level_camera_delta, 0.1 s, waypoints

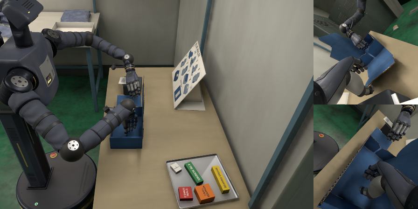R -116 955 949, 0 97 -24, -3 24 97, 28, tips 14 25 124, 21 68 126, 4 68 125, -12 68 121, -27 71 109. L -104 936 1254, 26 92 -28, -2 30 95, 53, tips 16 -13 125, 21 -81 125, 4 -82 126, -12 -82 122, -28 -87 109. Base. Camera 1780, 3 63 78, 100 -4 0

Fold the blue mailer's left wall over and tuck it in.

R500500500500500500499t500500500i500500500m500499500r500500500l500500500 L500500500500500500501t501500500i500500500m500500500r500500500l500503500 B500500500
